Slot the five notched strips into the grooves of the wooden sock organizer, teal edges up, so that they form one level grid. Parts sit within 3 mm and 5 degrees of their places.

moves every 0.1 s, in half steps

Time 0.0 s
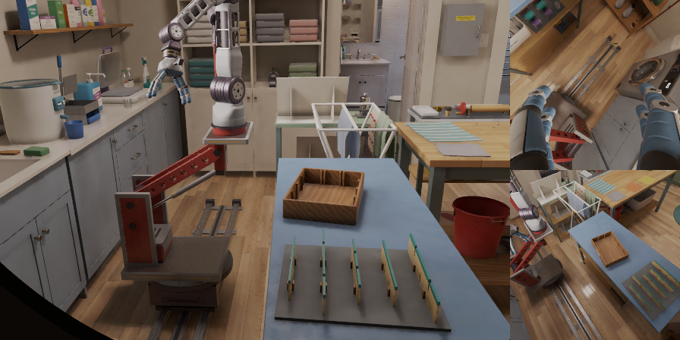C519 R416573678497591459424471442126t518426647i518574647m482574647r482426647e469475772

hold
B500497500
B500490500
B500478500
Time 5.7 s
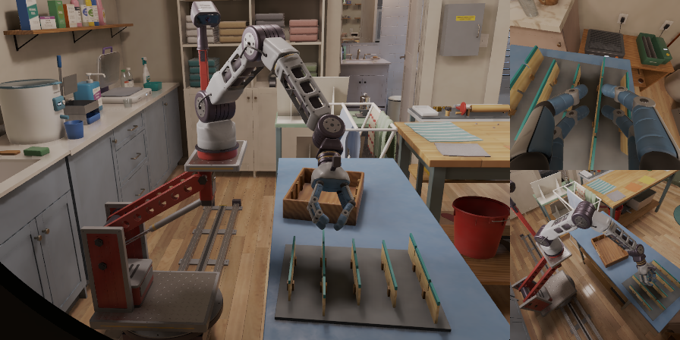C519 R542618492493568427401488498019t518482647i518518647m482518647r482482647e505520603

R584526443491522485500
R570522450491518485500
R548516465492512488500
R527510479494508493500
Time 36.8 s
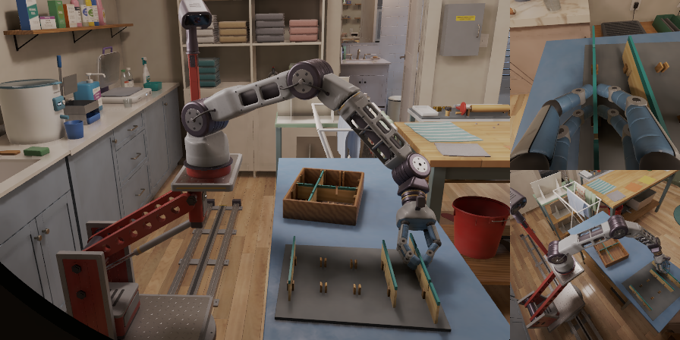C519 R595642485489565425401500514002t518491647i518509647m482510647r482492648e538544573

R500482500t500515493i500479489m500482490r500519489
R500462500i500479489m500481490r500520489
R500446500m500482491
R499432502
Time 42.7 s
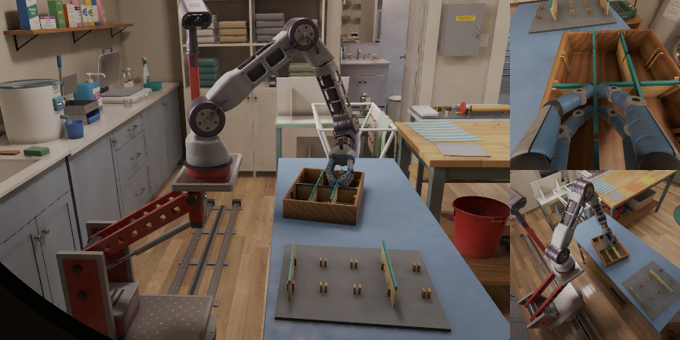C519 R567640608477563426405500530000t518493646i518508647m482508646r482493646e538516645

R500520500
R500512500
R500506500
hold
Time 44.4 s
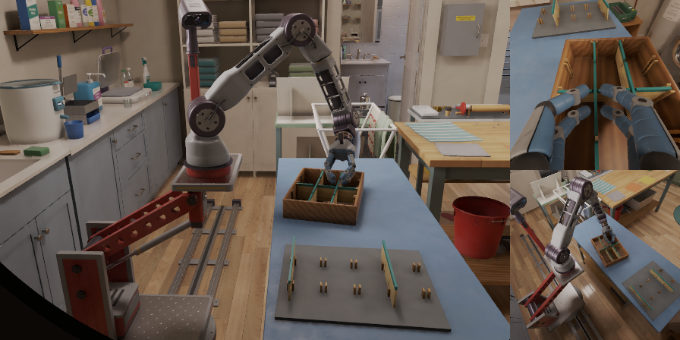C519 R567632607478564426404501529018t518483646i518517647m482517646r482484646e533511644

R502450451505488483500
R503468429508484477500
R500484415512484473500
R502494411516486470500
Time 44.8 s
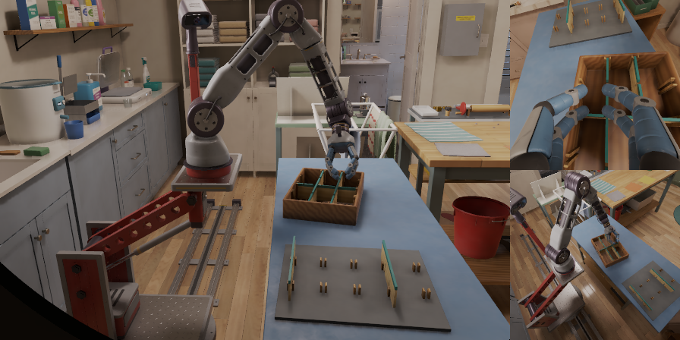C519 R568625597493569428403511521020t518482646i518518647m482518646r482482646e523499634

R502498407521490468500
R503500405523492468500
R501500404524494471500
R501500404525496472500
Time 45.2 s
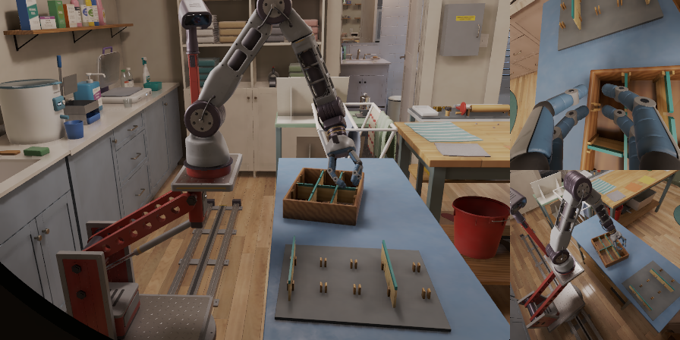C519 R569625575515579440407532518020t518482646i518518647m482518646r482482646e514493619

R502498400527498473500
R504500397529498474500
R506500393530498476500
R503500394530498481500
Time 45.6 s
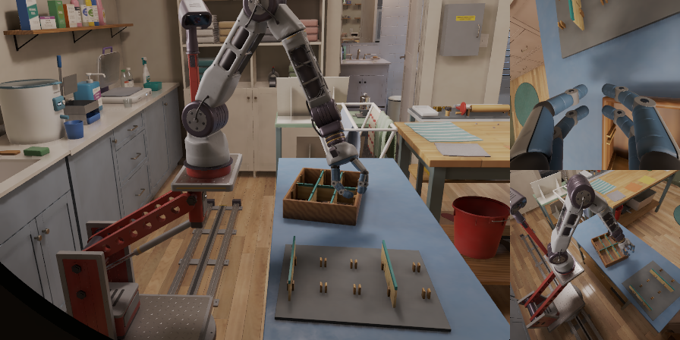C519 R570626558529585455413543524020t518482646i518518647m482518646r482482646e506491603

R502498422522498486500
R500498454512496492500
R502500477506496496500
R502500477505498498500
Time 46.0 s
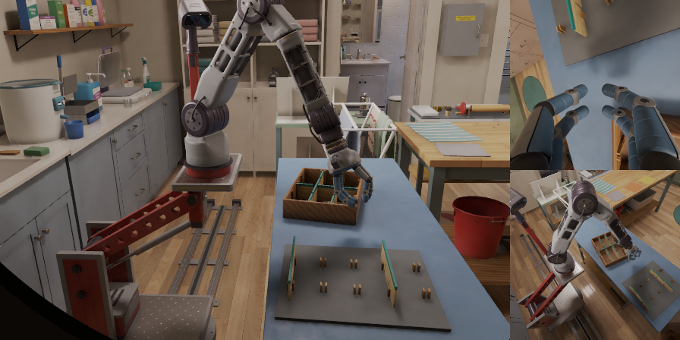C519 R571626544537587469416546528020t518482646i518518647m482518646r482482646e503493594

R503498477505498498500
R506498476506498496500
R504498476505498498500
R500500476507500499500
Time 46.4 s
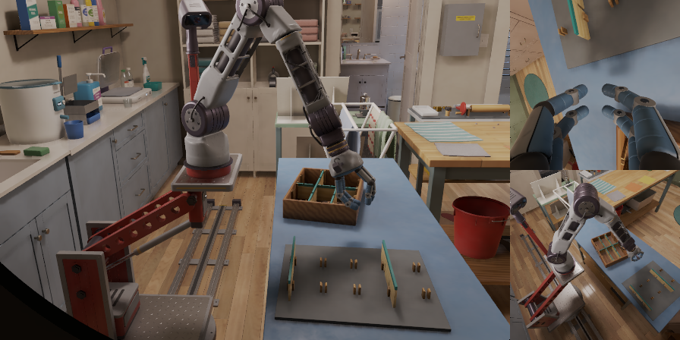C519 R572626539540588473417547529020t518482646i518518647m482518646r482482646e503494590

R497500477507500499500
R502500466509496500500
R506500433513490499500
R507500400519486502500
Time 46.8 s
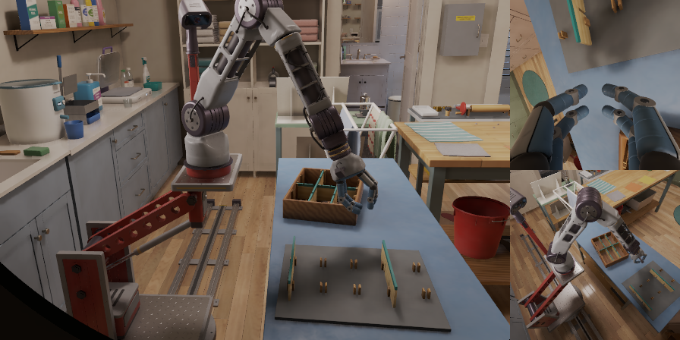C519 R572626531541589480416545530020t518482646i518518647m482518646r482482646e502496584

R507500385520484509500
R507500385515482515500
R509502386510482522500
R508502388505482528500
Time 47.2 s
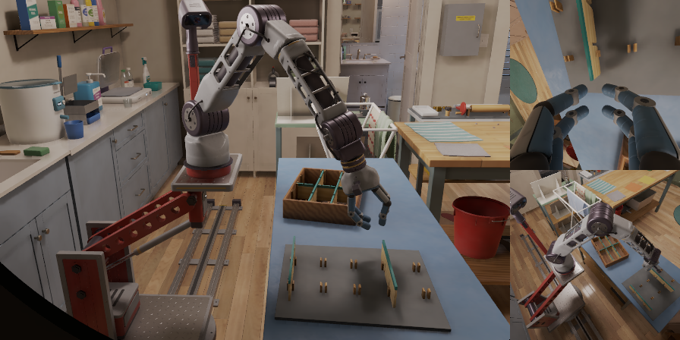C519 R573626511536593494410536525020t518482646i518518647m482518646r482482646e505508568

R509502395498484534500
R508500403493488536500
R509500414489494535500
R510500428487498529500
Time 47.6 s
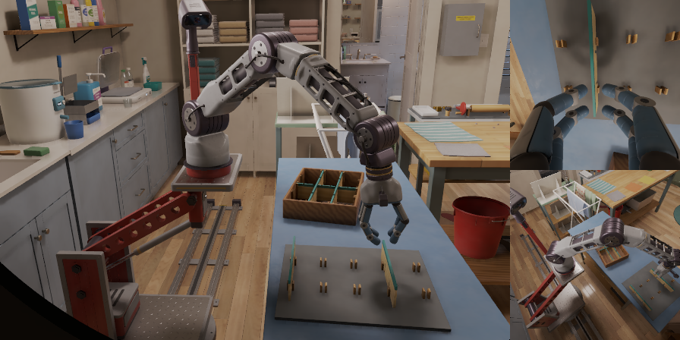C519 R574627490513599496402513515020t518482646i518518647m482518646r482482646e513525557

R508500451488500521500
R506500472492500514500
R504500486
R502500495
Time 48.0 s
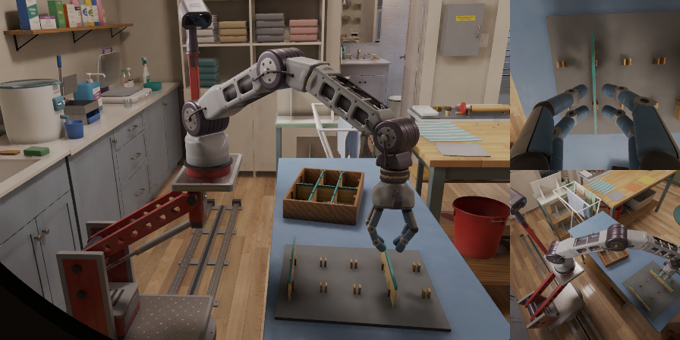C519 R575627480499599490401500514020t518482646i518518647m482518646r482482646e517534555

hold
hold
hold
R501506498499500502500
R501516498
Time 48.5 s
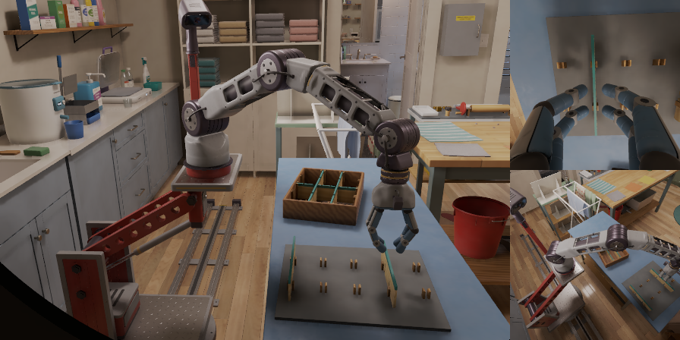C519 R575628480498599489401500514020t518482646i518518647m482518646r482482646e517535555

R503532499
R503544499
R501550498
R501546498t500501500i500498500r500501500
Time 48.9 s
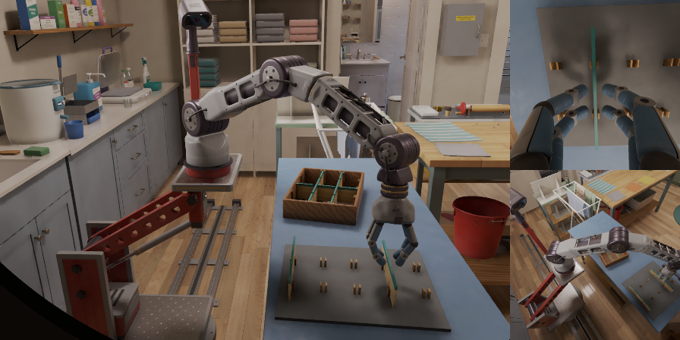C519 R575637480498599489401499514020t518482646i518518647m482518646r482482646e519539553

R501532498t500504500i500495500m500496500r500504500
R500520500t500504500
Rt500504500i500495500r500504500
Rt500504500i500495500m500496500r500504500
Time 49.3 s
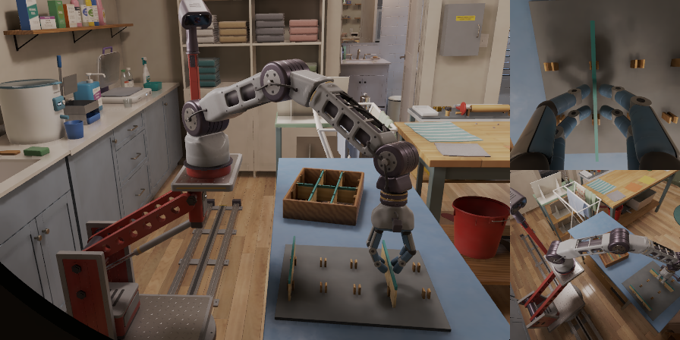C519 R575640479498599489401500514010t518487646i518513647m482515646r482486646e519541553

R500500500t500504500i500495500m500496500r500504500
Rt500504500i500495500r500505500
Rt500504500i500495500m500496500r500505500
Rt500504500i500497500m500496500r500505500
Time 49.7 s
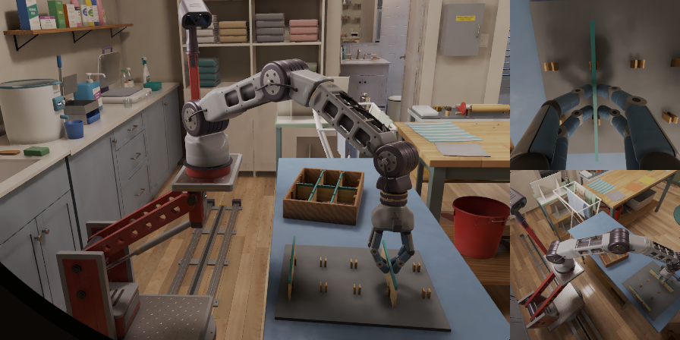C519 R575640479498599489401500514003t518491647i518509647m482510646r482491647e519541553

R500498500t500499500i500500499r500501500
R500492500t500501499i500496498m500499499r500502499
R500482500t500507497i500488495m500492497r500509496
R500462500t500513495i500482492m500486493r500517492
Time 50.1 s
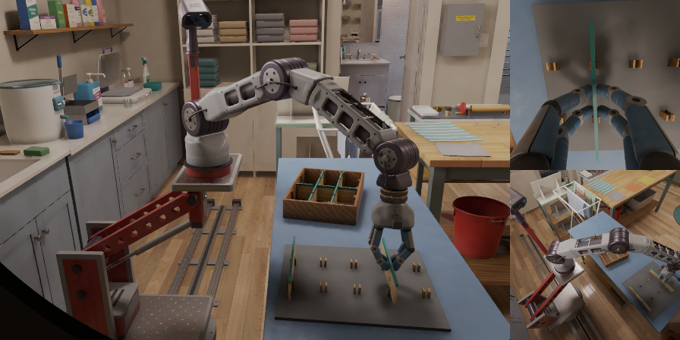C519 R575638479498599489401500514002t518491646i518508647m482509646r482491647e519540553

R500446500502498501500t500515493i500479490m500482491r500520490
R500432504
R500428509500498500500
R497438527500492500500
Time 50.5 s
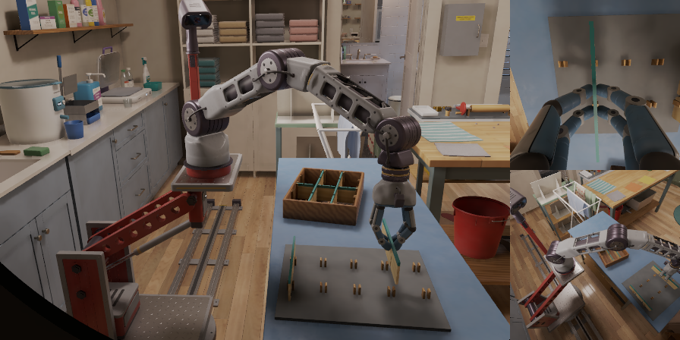C519 R575626480498599490401499513000t518492646i518508647m482509646r482493646e517534555

R493454550500486500500
R492472577500478500500
R492486597500472500500
R491496610500470500500
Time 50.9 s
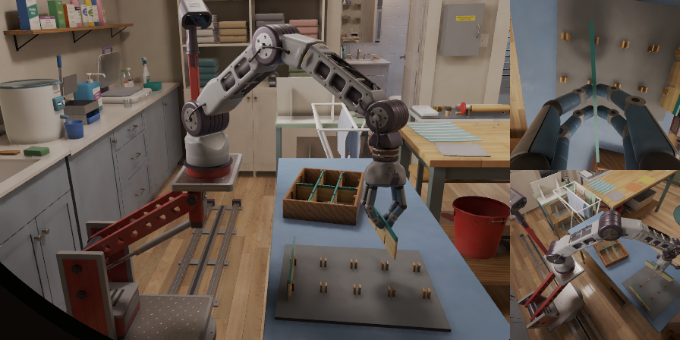C519 R574619497500599489400500496000t518492646i518508647m482509646r482493646e514519565

R489500615500468500500
R489500615500466500500
R489502615500466500500
R490500616500468500500
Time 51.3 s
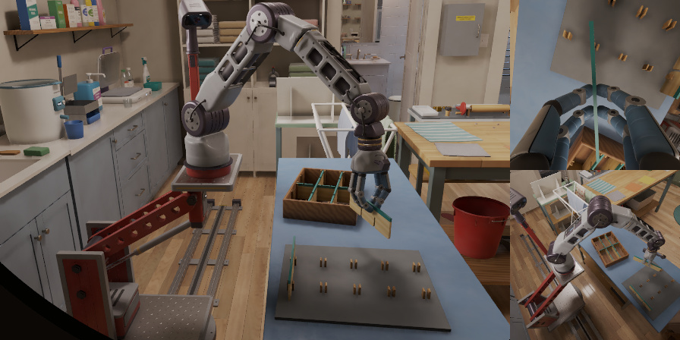C519 R572619518503599489403500476000t518492646i518508647m482509646r482493646e510505578

R490500616500468500500
R490500616500468500500
R489500615500468500500
R489500615501466498500
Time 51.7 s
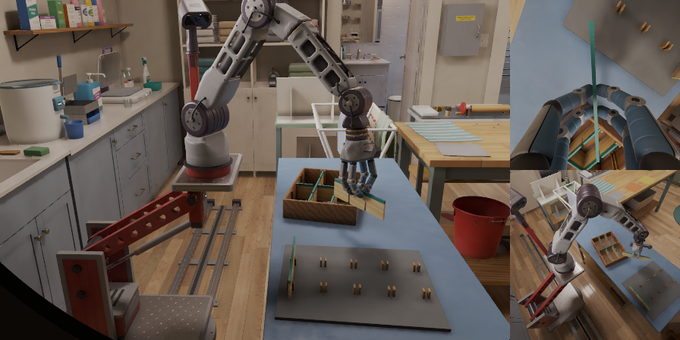C519 R569619545506599489413500451000t518492646i518508647m482509646r482493646e507495591

R489502615501466498500
R489502615500468500500
R490500616500468500500
R490500616500468500500
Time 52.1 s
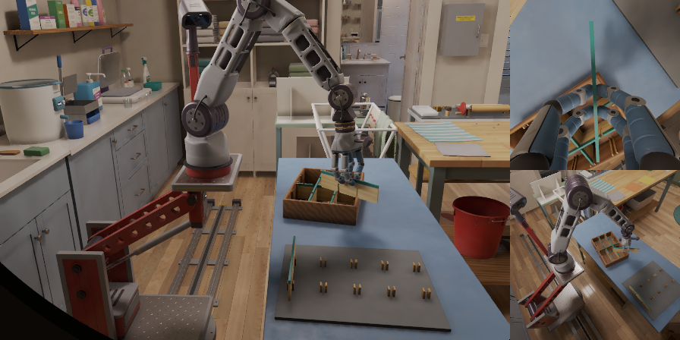C519 R567619569509599490427500432000t518492646i518508647m482509646r482493646e503489603

R489500615500468500500
R489502615502466501500
R489500613503466499500
R491500614501466498500
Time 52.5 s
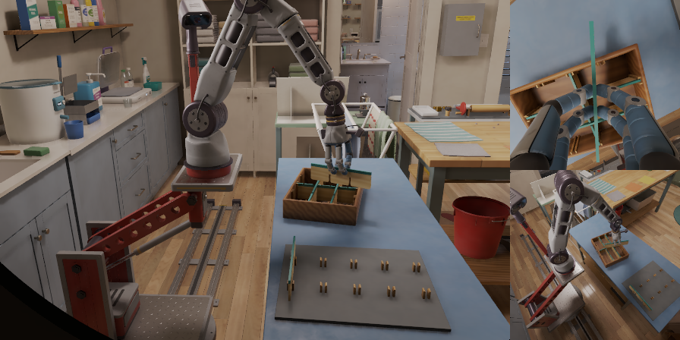C519 R565620590511599492442500418000t518492646i518508647m482509646r482493646e499485613

R489500615500468500500
R490502612500468500500
R492504603500470500500
R492508584501476498500
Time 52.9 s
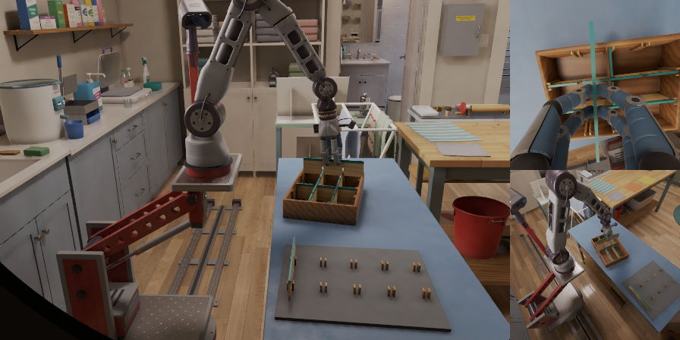C519 R563620615513599494464499407000t518492646i518508647m482509646r482493646e497483623

R495512561503484499500
R496512533502490501500
R500512515
hold
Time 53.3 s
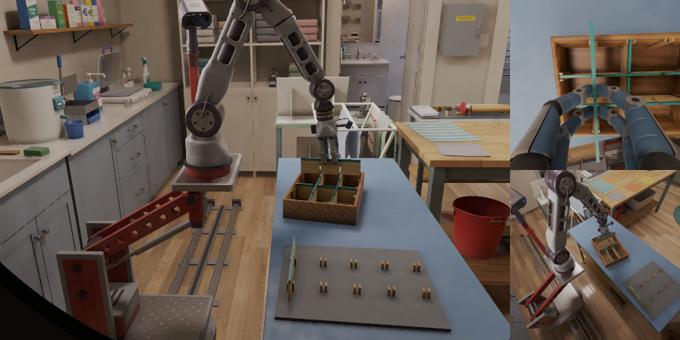C519 R562622621514599495470499405000t518492646i518508647m482509646r482493646e498484626

hold
hold
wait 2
R500502500501502498500
R501504498502502496500
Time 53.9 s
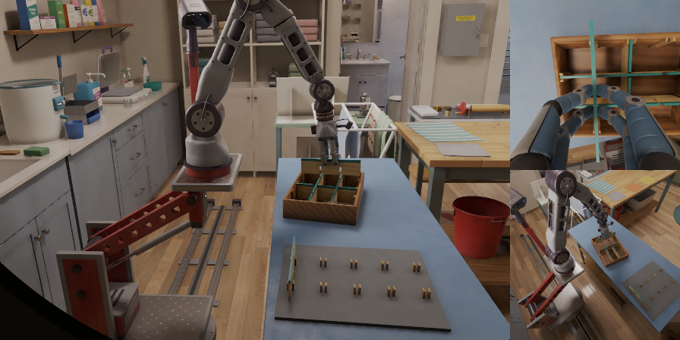C519 R563623621515599496469500405000t518492646i518508647m482509646r482493646e498484626

R501506498
R500506500
R499508502
R497512501
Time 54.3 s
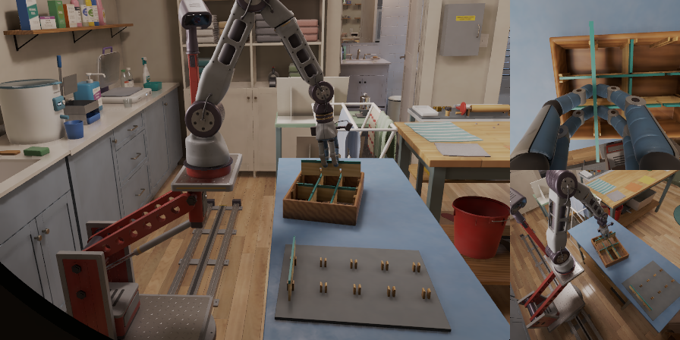C519 R563624621515599496469501405000t518492646i518508647m482509646r482493646e499484626

R498512499
R497510501
R497508501
R497508501501500503500
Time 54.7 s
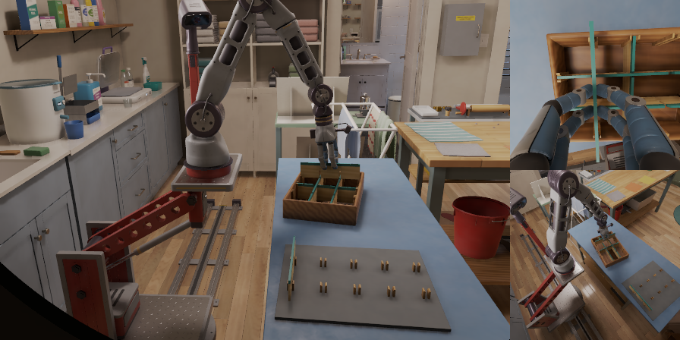C519 R562626621515599496469501405000t518492646i518508647m482509646r482493646e500485626

R498508499
R500508500501500503500
R502510501501500503500
R503516499502500505500
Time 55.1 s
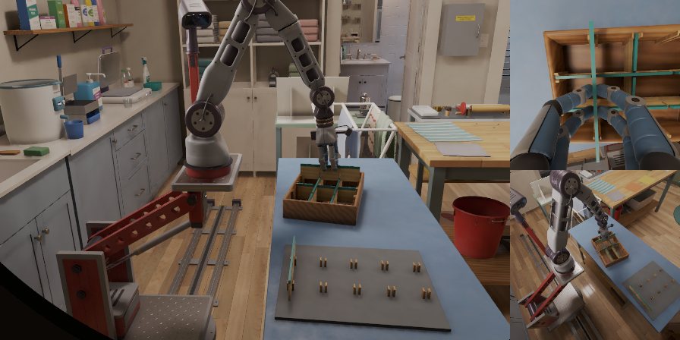C519 R562628621513599497469501405000t518492646i518508647m482509646r482493646e503486625

R503524499
R503530499
R502534501
R500538500
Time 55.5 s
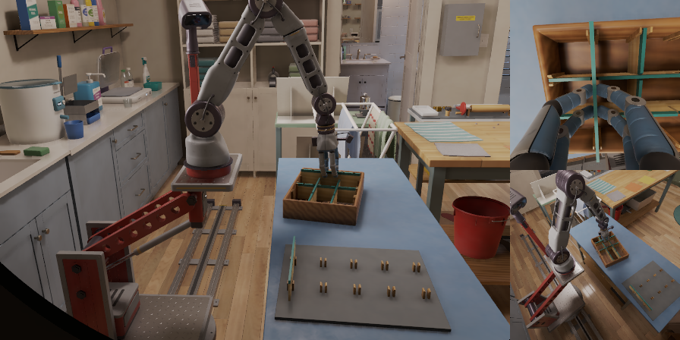C519 R563634621511599497469501405000t518492646i518508647m482509646r482493646e508489625

R500536500
R500528500
R500518500
R500512500
